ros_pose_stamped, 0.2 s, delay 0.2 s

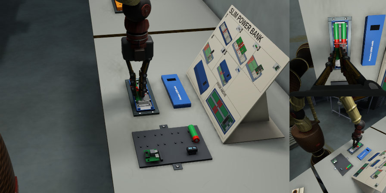R 590 281 40, 1 1 -100, 99 -11 1, 11. Camera 328 -716 683, 23 81 -55, 96 -27 0
pose: {position: {x: 0.5897, y: 0.2807, z: 0.0399}, orientation: {x: 0.746, y: 0.666, z: 0.005, w: 0.000}}
gripper: {position: 0.0106}

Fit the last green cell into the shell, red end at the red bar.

pose: {position: {x: 0.5972, y: 0.2567, z: 0.0746}, orientation: {x: 0.745, y: 0.667, z: 0.008, w: 0.003}}
gripper: {position: 0.0338}
